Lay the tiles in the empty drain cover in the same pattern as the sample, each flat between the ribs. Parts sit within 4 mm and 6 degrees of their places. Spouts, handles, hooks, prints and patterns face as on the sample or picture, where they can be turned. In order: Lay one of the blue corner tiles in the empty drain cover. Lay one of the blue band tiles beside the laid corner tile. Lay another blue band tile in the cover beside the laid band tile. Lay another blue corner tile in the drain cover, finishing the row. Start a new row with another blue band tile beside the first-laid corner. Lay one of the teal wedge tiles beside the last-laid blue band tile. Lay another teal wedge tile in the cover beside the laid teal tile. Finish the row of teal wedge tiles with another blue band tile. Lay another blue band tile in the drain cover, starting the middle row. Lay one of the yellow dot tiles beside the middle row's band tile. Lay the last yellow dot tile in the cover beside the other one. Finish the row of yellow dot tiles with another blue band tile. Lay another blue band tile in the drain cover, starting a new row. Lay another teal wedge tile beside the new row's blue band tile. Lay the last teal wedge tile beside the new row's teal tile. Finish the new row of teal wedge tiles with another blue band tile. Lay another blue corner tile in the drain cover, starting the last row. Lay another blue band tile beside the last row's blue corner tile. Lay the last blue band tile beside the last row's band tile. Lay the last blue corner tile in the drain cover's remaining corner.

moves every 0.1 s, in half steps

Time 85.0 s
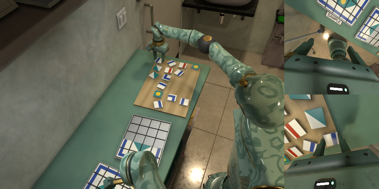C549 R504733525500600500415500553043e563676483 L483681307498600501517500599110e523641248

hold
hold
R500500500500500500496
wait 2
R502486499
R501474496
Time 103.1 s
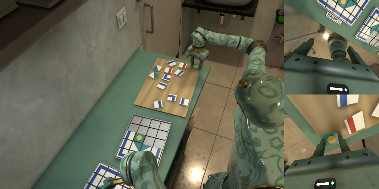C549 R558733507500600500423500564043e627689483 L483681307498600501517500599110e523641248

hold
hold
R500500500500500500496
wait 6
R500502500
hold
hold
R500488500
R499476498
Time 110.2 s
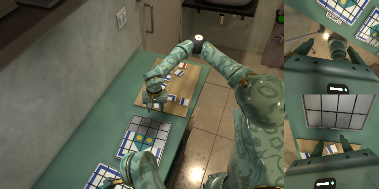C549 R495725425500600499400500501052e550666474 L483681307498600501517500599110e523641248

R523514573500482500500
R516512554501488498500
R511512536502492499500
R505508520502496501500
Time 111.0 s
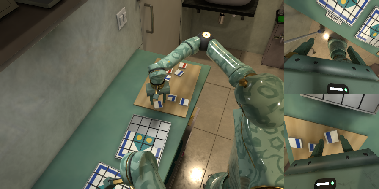C549 R499729438500600500400500490052e559669480 L483681307498600501517500599110e523641248

R502498501500498500500
hold
R502500501500500500500
hold
hold
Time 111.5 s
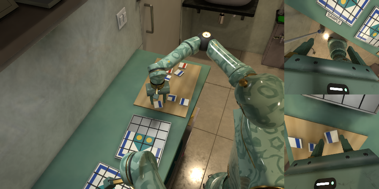C549 R499729438500600500401500490052e559669480 L483681307498600501517500599110e523641248

R500506500
R500514500
R500516500
R501514498
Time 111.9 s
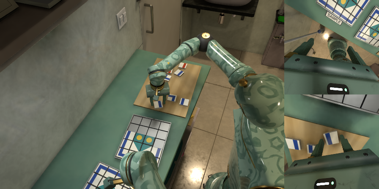C549 R499732438500600500401500490052e559670480 L483681307498600501517500599110e523641248

R501510498
hold
R502502501
R502500501500500500487
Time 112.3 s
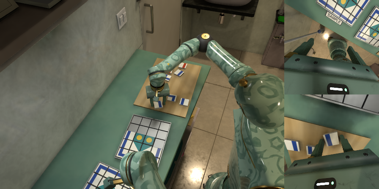C549 R499733438500600500401500490052e559670480 L483681307498600501517500599110e523641248

hold
hold
hold
hold
R500498500500500500496
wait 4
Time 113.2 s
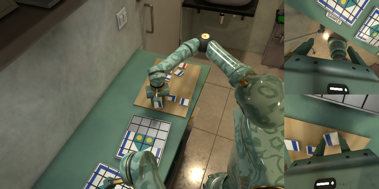C549 R499733438500600500401500490043e558670480 L483681307498600501517500599110e523641248

R502486501
R501474496
R500468479500504500500
R499470458500510500500
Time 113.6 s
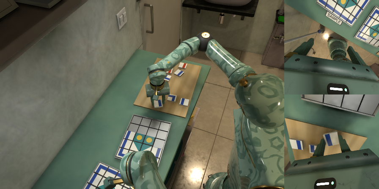C549 R499729437500600500400500491043e558668479 L483681308498600501517500599110e523641248

R499474435500514500500
R498478418500518500500
R496486410500520500500
R497492406500520500500
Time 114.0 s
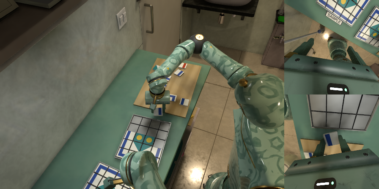C549 R498724418500600500400500506043e549666473 L483681307498600501517500599110e523641248

R498498404498522499500
R498504404498522499500
R495508405500520500500
R497510408500520500500
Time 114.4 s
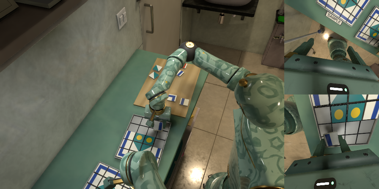C549 R498725397501600501402500522043e536667461 L483681307498600500517500599110e523641248

R498512416498520501500
R499514431498516501500
R499512452500510500500
R500510471500506500500
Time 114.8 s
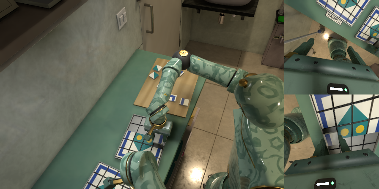C549 R497728383501600500405501532043e528669450 L483681307498600501517500599110e523641248

R500506485499504502500
R500502494
hold
hold
hold
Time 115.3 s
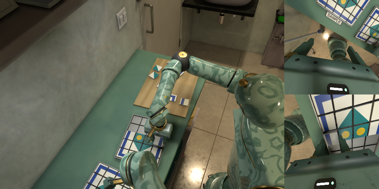C549 R497729382500600500406500533043e527670449 L483681307498600501517500599110e523641248

hold
hold
R502506501
R502512501501500498500
R502512501
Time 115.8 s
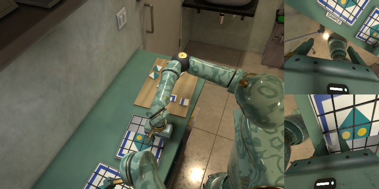C549 R497731382501600500406501533043e527671449 L483681307498600501517500599110e523641248

R502510501
R502508499
R502504501500500500510
R500502500500500500509
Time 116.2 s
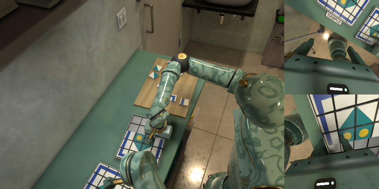C549 R497733382501600500406501533053e527672448 L483681307498600501517500599110e523641248

R500500500
hold
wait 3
R502490501
R505480505
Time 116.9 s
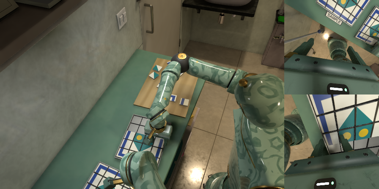C549 R497732382501600500406501533052e527672449 L483681307498600501517500599110e523641248

R515474521
R527472539
R538474558
R548478574
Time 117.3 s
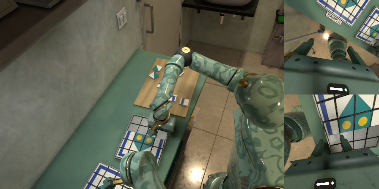C549 R502726390500600500406500533052e532668457 L483681307498600501517500599110e523641248

R553482579
R553488579
R553494579500500500500
R553498579
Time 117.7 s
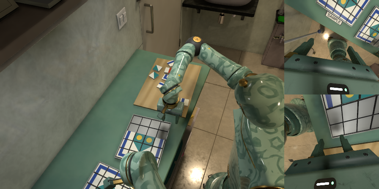C549 R512724405500600500406500533052e548668472 L483681307498600501517500599110e523641248

R552500581
R554504582
R552508581
R551512579
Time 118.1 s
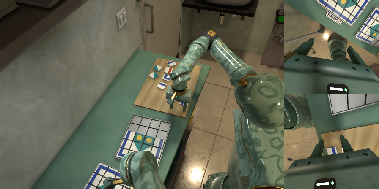C549 R524725425500600499406500533052e568670484 L483681307499600501517500599110e523641248

R545514569
R538514558
R528512541
R519510528
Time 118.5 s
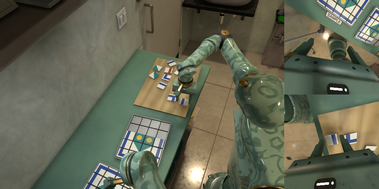C549 R532728438500600500406500533052e584675489 L483681307498600501517500599110e523641248

R510506515
R505504505
hold
R500500500
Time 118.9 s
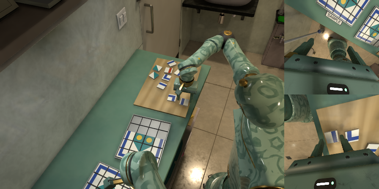C549 R533729440500600500406500533052e587676490 L483681307498600501517500599110e523641248

hold
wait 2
R502506501
R501514502
R499518502
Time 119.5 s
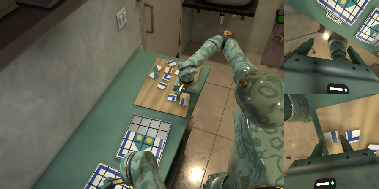C549 R533730441500600500406500533052e587676490 L483681307498600501517500599110e523641248

R500514500
R502508501
R502504501
hold
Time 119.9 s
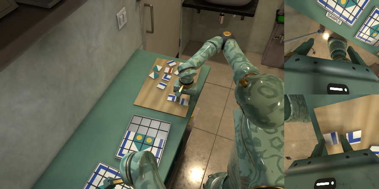C549 R533733441500600500406500533052e587677490 L483681307498600501517500599110e523641248

hold
R500500500499500502487
hold
hold
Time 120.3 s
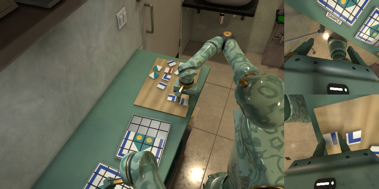C549 R533733441500600500406500533043e588677490 L483681307498600501517500599110e523641248

hold
R500500500500500500496
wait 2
R502486499
R499474498
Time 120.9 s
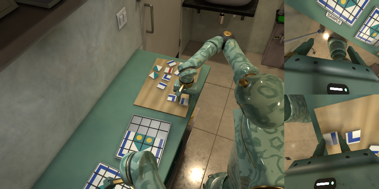C549 R533731441499600500406500533043e587677490 L483681307498600501517500599110e523641248

R480468488
R458470478e446474491
R436476468e424468483
R420480459
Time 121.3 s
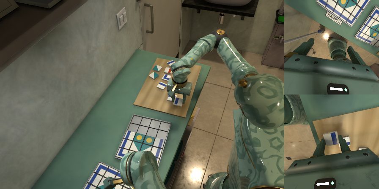C549 R522725435500600500406500533043e577672487 L483681307498600501517500599110e523641248

R411486454500500500500
R408492451
R404496450
R404500450
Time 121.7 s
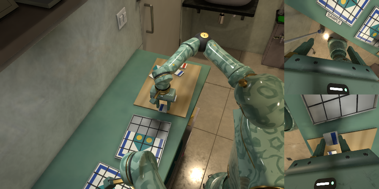C549 R502724424501600500406501533043e555668478 L483681307498600500517500599110e523641248

R404502450
R406504451
R406508451
R408512451
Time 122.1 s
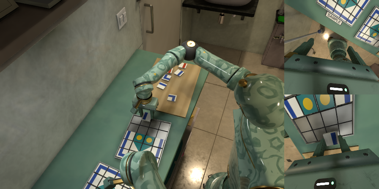C549 R484725414501600500406501533043e538667463 L483681307498600500517500599110e523641248

R416514458501500502500
R431516466
R451514476
R469510485
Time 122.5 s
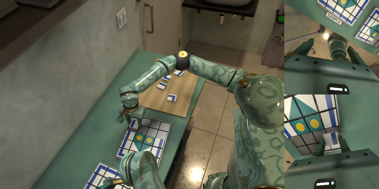C549 R469728406501600500406501533043e528669449 L483681307498600501517500599110e523641248

R483508493
hold
R500500500
hold
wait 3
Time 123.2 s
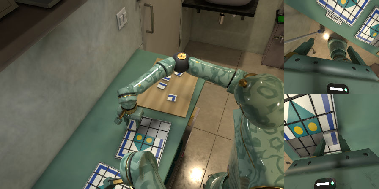C549 R467729405500600500406500533043e526670447 L483681307498600501517500599110e523641248

R500506500
R500512500
R502514501
R502514501
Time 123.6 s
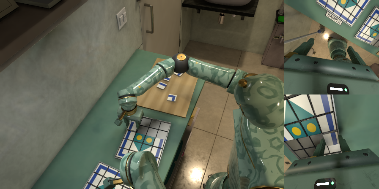C549 R467731405500600500406500533043e526672447 L483681307498600501517500599110e523641248

R502510501
R502506499500500500510
R501502498500500500509
hold
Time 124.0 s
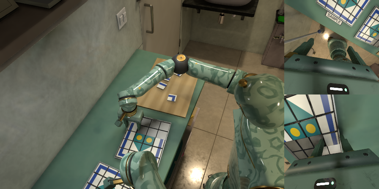C549 R467733405501600500406501533052e526673447 L483681307498600501517500599110e523641248

R502498501
hold
hold
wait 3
R502490501
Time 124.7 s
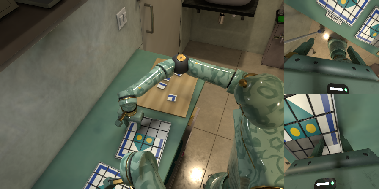C549 R467733405501600500406501533052e526673447 L483681307498600501517500599110e523641248

R503480505
R508474523500504500500
R517474544500508500500
R524474569500510500500
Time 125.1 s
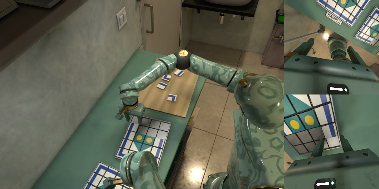C549 R469728412500600500407500537052e529670451 L483681307498600501517500599110e523641248

R530476587500514500500
R534482593500514500500
R534486595500514500500
R532492592501514498500
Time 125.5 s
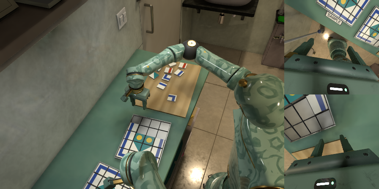C549 R476724432500600500411500546052e539668465 L483681307498600501517500599110e523641248

R532496592501516498500
R532498592500514500500
R534498595500514500500
R534498593500514500500
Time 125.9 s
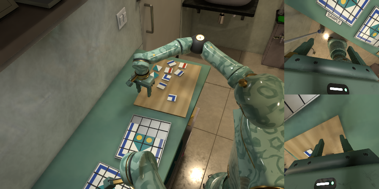C549 R482724453500600499417500556052e551668475 L483681307498600501517500599110e523641248

R532498592502514501500
R532500592502516499500
R532502592501516498500
R532506592500514500500
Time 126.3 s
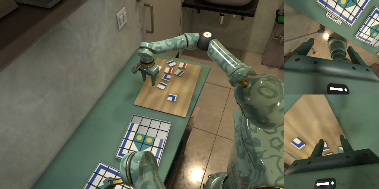C549 R489724473500600499424501565052e560669481 L483681307498600501517500599110e523641248

R532510592502514501500
R528512578502512501500
R523514565500510500500
R518512549500508500500
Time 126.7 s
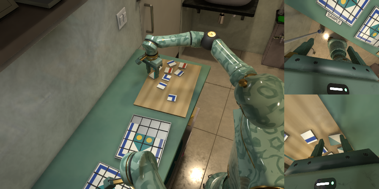C549 R494727490500600499430501571052e567671484 L483681307498600501517500599110e523641248

R512510532
R506506516
R503502505
hold
R502500501500502500500
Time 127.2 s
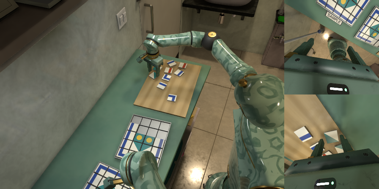C549 R495729493500600499431500572052e568672485 L483681307498600501517500599110e523641248

hold
hold
R501498498
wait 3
R500506500
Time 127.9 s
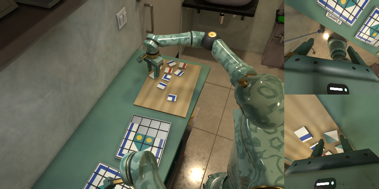C549 R495729493500600499431500573052e568672485 L483681307498600501517500599110e523641248

R501514498502498501500
R501516498
R500512500
R502508501
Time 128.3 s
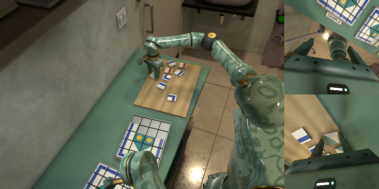C549 R495732493500600500431500572052e568673485 L483681307498600501517500599110e523641248

R502506501
hold
hold
R501498498500500500487
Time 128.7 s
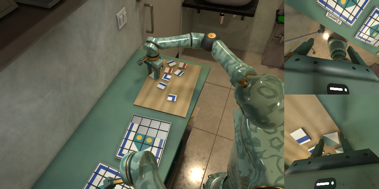C549 R495733493500600500431500572052e568674485 L483681307498600501517500599110e523641248

hold
hold
hold
R502498501500500500496
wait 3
R500486500
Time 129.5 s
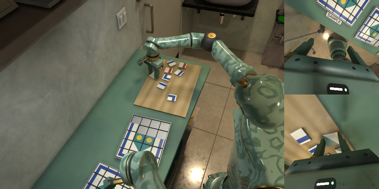C549 R495733493500600500431500572043e568674485 L483681307498600501517500599110e523641248

R499474496
R496468478500508500500
R492470456500516500500
R488474432500522500500
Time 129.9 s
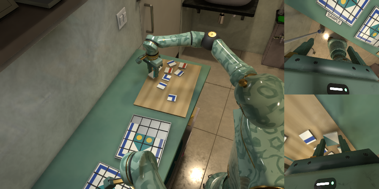C549 R494728490500600500434500575043e567672484 L483681307498600501517500599110e523641248

R484480415500528500500
R481486403498532499500
R482492401498534499500
R481496399500536500500
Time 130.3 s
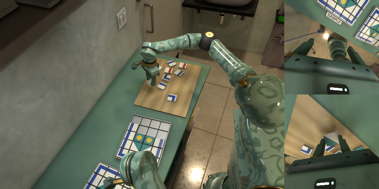C549 R490724468500600500454500589043e562670482 L483681307498600501517500599110e523641248

R481498399500534500500
R481498399498534499500
R482498401498534499500e458498474
R481498403500534500500e453496468
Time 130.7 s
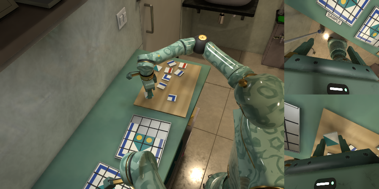C549 R486724446501600500479500598043e553670477 L483681307498600501517500599110e523641248

R482498401499536502500e448498463
R482502400500536500500
R481504399498534499500
R480508401498534501500
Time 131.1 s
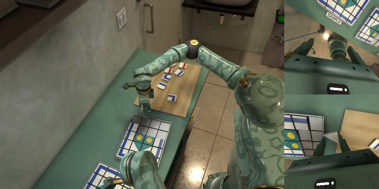C549 R483724424501600500505500600043e541671467 L483681307498600501517500599110e523641248

R481510403499534502500
R484512415500530500500
R487512428500524500500
R491512450499518502500
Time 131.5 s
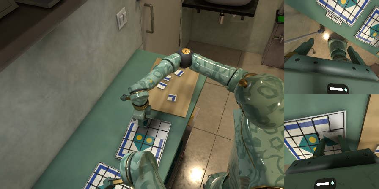C549 R479727406501600500527499596043e531673456 L483681307498600501517500599110e523641248

R495510467499512502500
R497506482500506500500
R500502494500502500500
R501500498
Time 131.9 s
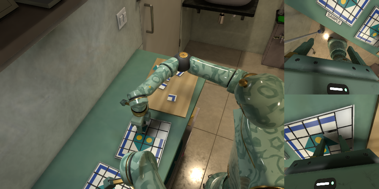C549 R478729401501600500533500594043e529675453 L483681307498600501517500599110e523641248

hold
hold
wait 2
R502506501
R504512501
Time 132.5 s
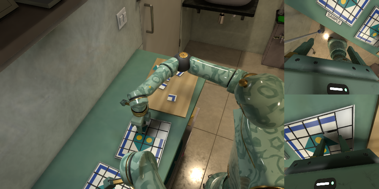C549 R478730401500600500533500594043e529675453 L483681307498600501517500599110e523641248

R504512501
R502508501
R500506500
R500506500498500499510
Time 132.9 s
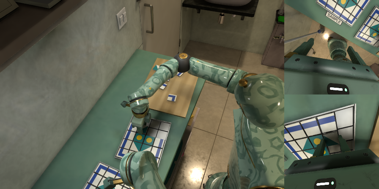C549 R478732401500600500533500594043e529677453 L483681307498600501517500599110e523641248

R502502499498500499509
hold
hold
hold
R500500500
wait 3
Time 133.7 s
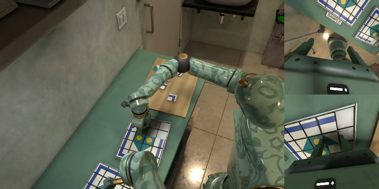C549 R478733401501600499533500594052e529677454 L483681307498600501517500599110e523641248

R502490501
R502480507
R508474525500502500500
R513472549500504500500
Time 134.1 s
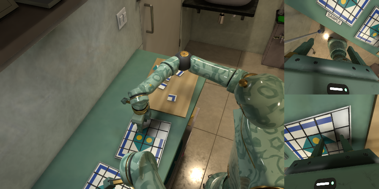C549 R479728405501600499534500594052e531675455 L483681307498600501517500599110e523641248

R518474576500506500500
R522478593500508500500
R523482602502508501500
R526488601502508501500
